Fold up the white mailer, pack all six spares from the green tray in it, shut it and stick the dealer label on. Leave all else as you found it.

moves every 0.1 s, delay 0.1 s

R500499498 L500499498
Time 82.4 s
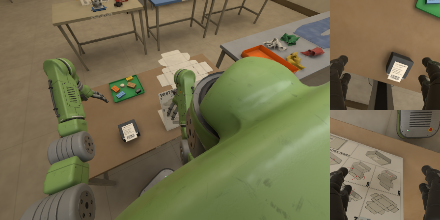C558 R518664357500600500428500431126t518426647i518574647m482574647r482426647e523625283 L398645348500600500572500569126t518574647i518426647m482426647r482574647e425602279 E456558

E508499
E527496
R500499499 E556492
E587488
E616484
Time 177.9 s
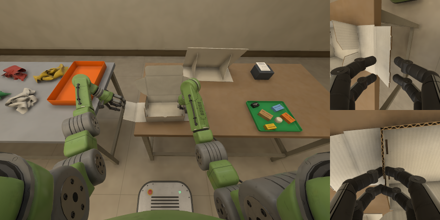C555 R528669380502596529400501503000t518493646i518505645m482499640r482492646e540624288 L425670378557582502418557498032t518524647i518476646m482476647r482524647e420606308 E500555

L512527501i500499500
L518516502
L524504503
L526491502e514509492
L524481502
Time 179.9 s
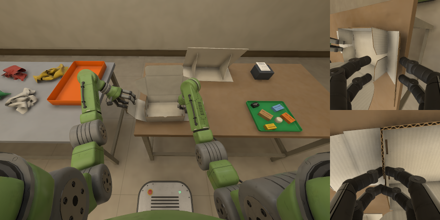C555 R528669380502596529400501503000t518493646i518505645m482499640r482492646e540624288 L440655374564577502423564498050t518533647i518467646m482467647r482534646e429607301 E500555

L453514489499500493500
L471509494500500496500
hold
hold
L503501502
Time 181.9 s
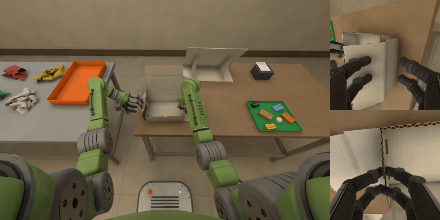C555 R528669380502596529400501503000t518493646i518505645m482499640r482492646e540624289 L455659371568573502427568498050t518533647i518468646m482468647r482533646e434614296 E500555

L528503502499500514500t500502500i500497500m500495500r500502500
L523509502500500515500i500496500
L517514503500501516500t500502500i500494501
L512517502499500517500
L507518502499500518500t500501500i500495501r500501500
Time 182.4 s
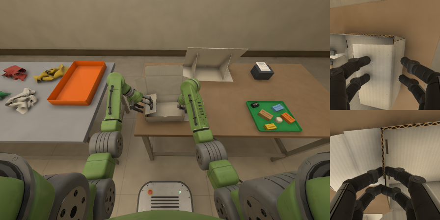C555 R528669380502596529400501503000t518493646i518505645m482499640r482492646e539624289 L467663372545589502411545498054t518535647i518465646m482464646r482535646e444615295 E500555

L503517501499500519500
L501514502499500519500t500496500i500504500m500504500r500496500
L500513502500500518500t500495500m500501500
L499512502500500516500t500492500i500500499m500500501r500492500
L497510501500500512500t500495500i500498500m500498500r500496500
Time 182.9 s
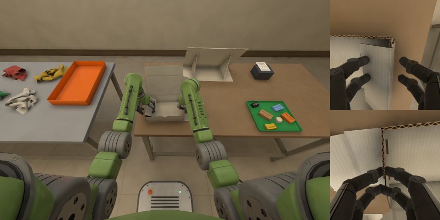C555 R527669380502596529400501503000t518493646i518505645m482499640r482492646e539624289 L467670372513599501401513497051t518532647i518465647m482465646r482532646e451617296 E500555

L497510501499500509500t500495500r500495500
L498513500499500509500t500495500r500496500
L500515499500500511500t500495500r500496500
L501516498500500513500t500497500r500496500
L501515499500500511500t500495498i500510499m500509499r500493498
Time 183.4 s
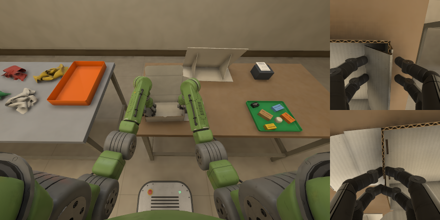C555 R527669380502596529400501503000t518493646i518505645m482499640r482492646e539624288 L466676371494600500400494497046t518524647i518461647m482462646r482526646e455618296 E500555

L500509500499500507500m500510499r500493498
Li500510499m500510499
L497501501r500498500
L496500500500500500500
L496499501
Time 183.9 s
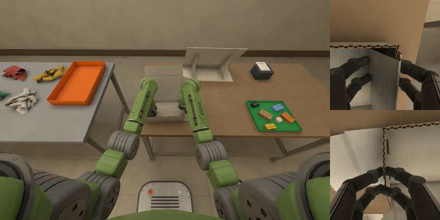C555 R527669380502596529400501503000t518493646i518505646m482499640r482491646e539624288 L466678370486599500401486497038t518520645i518466646m482466646r482519645e457619296 E500555

L497498501t500497500i500508499m500507499r500497499
hold
Lm500507499
Lr500499500
hold
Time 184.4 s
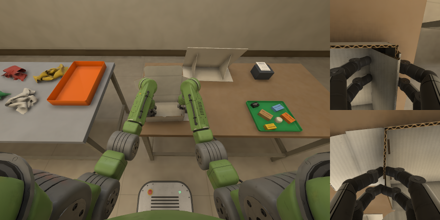C555 R527669380502596528400501503000t518493646i518505645m482499641r482491646e539624288 L466677370486599500401486497033t518517645i518468646m482469646r482517644e457619296 E500555

hold
L498503501
L498505501
L498505501
hold
hold
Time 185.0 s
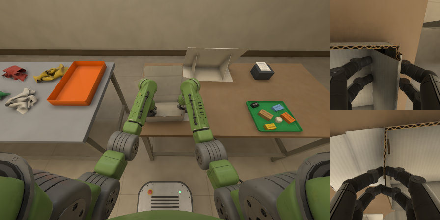C555 R527669380502596528400501503000t518493646i518505645m482499641r482491646e539624289 L466678370486599500401486497030t518517645i518470646m482471645r482517644e457619296 E500555

hold
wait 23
L498500501
L498499501
L499498501
L499497501
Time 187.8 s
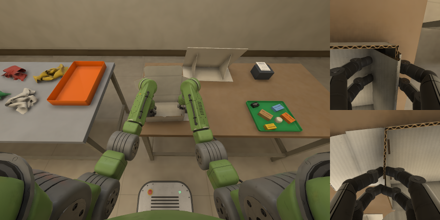C555 R527669380502596528400501503000t518493646i518505645m482499641r482491646e539624288 L465678370486599500401486497031t518517645i518470646m482471645r482517644e457619296 E500555

hold
hold
L498500501
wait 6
L498498501
L499497501
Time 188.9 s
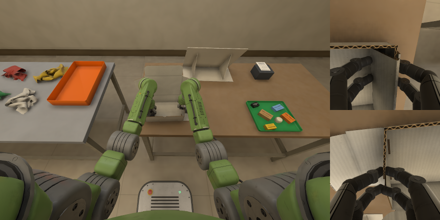C555 R527669380502596528400501503000t518493646i518505645m482499641r482491646e539624288 L465677370486599500401486497031t518517645i518470646m482471645r482517644e457618296 E500555

L499496501t500497500i500507499m500506499r500496500
L499497502
L498498502i500507499m500506500
Lt500496499i500508499m500507499r500495499
L499500501i500509498m500509499r500494498
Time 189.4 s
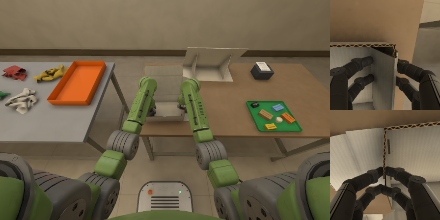C555 R527669380502596528400501503000t518493646i518505645m482499641r482491646e539624288 L465675370486599500401486497027t518515645i518472646m482473646r482516645e457618296 E500555

Lt500495499i500510498m500510498r500493498
Lt500495498i500511497m500511497r500492497
Lt500494498i500511497m500511497r500491497
Lt500494497i500512497m500512496r500490496
Lt500493497i500512496m500512496r500489495
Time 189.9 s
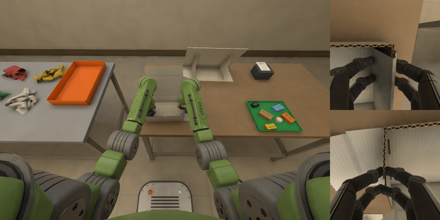C555 R528669380502596528400501503000t518493646i518505645m482499640r482491646e539624288 L465675370486599500401486497022t518513645i518475646m482476646r482514645e457618296 E500555

Lt500492497i500513496m500513496r500488495
Lt500492497i500514496m500513496r500488495
Lt500491496i500514495m500514495r500487494
Lt500491496i500515495m500515495r500486494
Lt500490496i500516495m500516495r500485493
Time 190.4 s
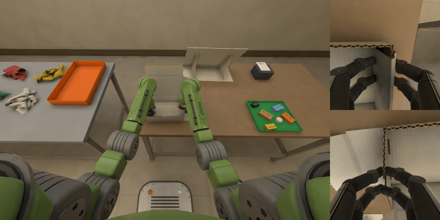C555 R528669380502596529400501503000t518493646i518505645m482499640r482491646e539624288 L465675370486599500401486497019t518512644i518477645m482478645r482512644e457618296 E500555

Lt500489495i500517494m500517494r500484492
Li500517494m500517494r500483492
Lt500488494i500518493m500518493r500482491
Lt500487494i500519493m500519493r500481491
Li500520492m500520492r500480490
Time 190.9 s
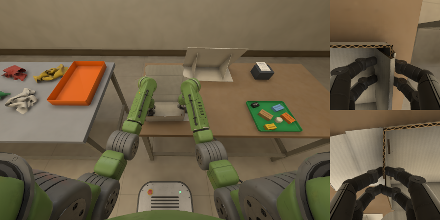C555 R528669380502596529400501503000t518493646i518505645m482499640r482491646e539624288 L465675370486599500401486497016t518511644i518479645m482480645r482511643e458618296 E500555

Lt500486493i500521491m500521491r500479489
hold
Lt500485492i500523490m500523490r500477488
hold
Lt500484492i500525489m500525488r500476487
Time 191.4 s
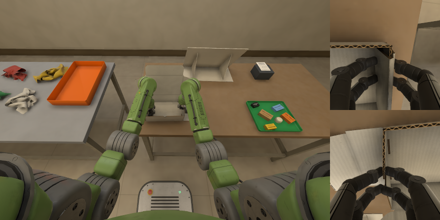C555 R528669380502596529400501503000t518493646i518505646m482499640r482491646e539624288 L465675370486599500401486497014t518510643i518480645m482481644r482510643e458618296 E500555

hold
Lt500483491i500526487m500526487r500474485
Lt500486493i500522490m500522490r500479489
Lt500495498i500509497m500509497r500491497
Lt500501500i500499500m500499500r500501500
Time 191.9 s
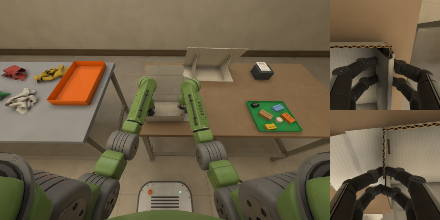C555 R528669380502596529400501503000t518493646i518505646m482499640r482491646e539624288 L465675370486599500401486497012t518509643i518481644m482482644r482510643e458618296 E500555

Lt500501500i500499500m500499500r500501500
Lt500501500i500499500m500499500r500501500
Lt500501499i500499499m500499499r500500499
Lt500500499i500499500
hold
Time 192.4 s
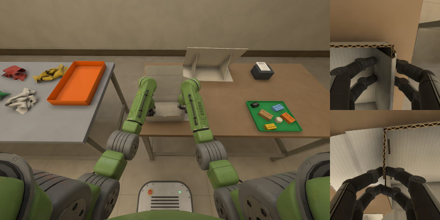C555 R528669380502596529400501503000t518493646i518505645m482499640r482491646e539624288 L465675370486599500401486497020t518514644i518478645m482478645r482515644e457618296 E500555

Lt500498499
L500503501500500496500m500501500r500498499
L500506502500499491500r500497499
L499507502500499489500i500502499r500497498
L500507502500500489500t500497498m500502500r500496498
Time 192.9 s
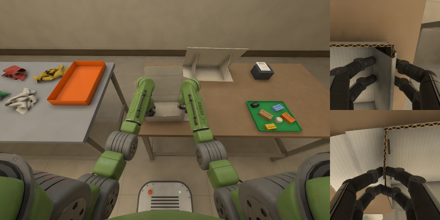C555 R527669380502596529400501503000t518493646i518505645m482499640r482491646e539624288 L465676370490600500401490497022t518515644i518476645m482477644r482515644e456618295 E500555

L501506501500500493500
L501504501500500497500t500497499m500502500
Lr500496499
Lt500503502i500502501m500503501r500500502
Lt500491498i500520494m500520494r500484495
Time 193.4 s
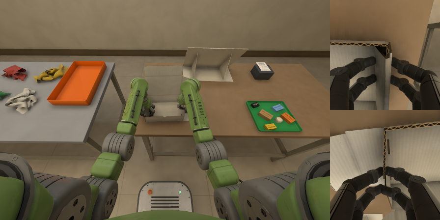C555 R528669380502596529400501503000t518493646i518505645m482499640r482491646e539624289 L465677371503600501400503496021t518514643i518477644m482477645r482514643e453619295 E500555

Lt500480490i500535483m500535483r500469484
Lt500474485i500539478m500539477r500462476
Li500530483m500530482
L503501501t500479488i500526485m500527484r500468479
Lt500481490r500469481
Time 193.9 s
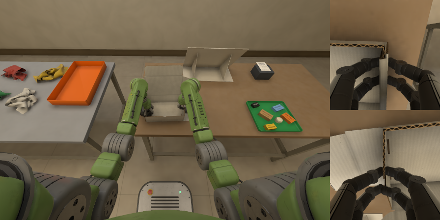C555 R528669380502596529400501503000t518493646i518505646m482499640r482491646e540624288 L465678370503600500400503496003t518509641i518490642m482490642r482509641e454619294 E500555

L503501501
hold
hold
L503500501
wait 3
R501514498500498500500t501518490i500474485m500481489r500527485
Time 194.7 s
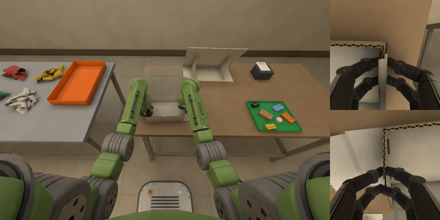C555 R528669380502596529400501503000t518493646i518505646m482499640r482491646e540624288 L465678370503600500400503496003t518508641i518489642m482489642r482508641e453619294 E500555

R501512498504497501500t500502499i500497499m500498499r500503499
R501510499505497501500t500499500i500501500m500501500r500499500
R502507499506497500500t500499500i500501500r500499500
R502502500508497500500t500498500i500501500m500502501r500500499
R500496499508497500500i500501499m500503500r500499499
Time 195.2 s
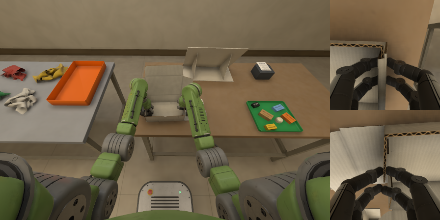C555 R528670379499592538400500499001t518491646i518508646m482500641r482488647e540627281 L465678369503600500400503496003t518507641i518489642m482489643r482507641e453619293 E500555

R500496498505498500500t500495500i500507500m500508503r500498500
R499495498t500497500i500505500m500507503r500499500
R500486499 Li500527484r500471481
R499474499t501503500i500498501m500505504r500503500
R496470500500499502500t501505500i500496501m500502503r500505500
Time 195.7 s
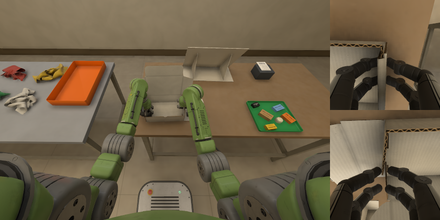C555 R528665379498590544400500496010t518487646i518513646m482507644r482487647e541629278 L465678369503600500400503496003t518507641i518489642m482489643r482507641e453619293 E500555

R492473501499498505500m500500502r500505500
R485481503497497510500t500505500i500495500m500497501r500506500
R479489504495495515500t500505500i500494499m500496500r500506499
R476494505495494517500m500496500r500504500
R475496506495494518500t500506497i500489495m500490496r500510495
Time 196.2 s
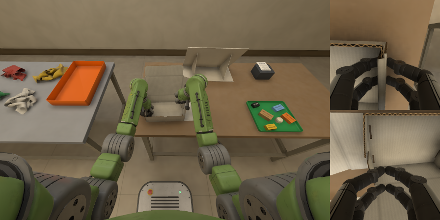C555 R521655381484590540401486492000t519493647i518508647m482508647r482493647e541623283 L465678369503600500400503496003t518507641i518489642m482489643r482507641e453619293 E500555

R474497505495494518500t500512494i500482491m500483491r500517491
R473496505495493518500t500505498i500492497m500493497r500507497
R473497505496493518500t500503499i500494498m500495498
R473497506496494518500m500496498r500505498
R474497505495494518500t500503498i500494498
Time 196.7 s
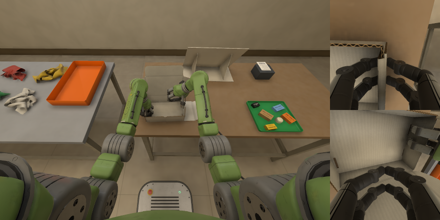C555 R504653384448581526414451483000t519494647i518506647m482506647r482494647e542619291 L465678369503600500400503496003t518507641i518489642m482489643r482507641e453619292 E500555

R474497505495494518500
R474498505495494518500r500505498
R473498505496494517500i500495497
R470499505496495515500t500503498
R467502504496496513500
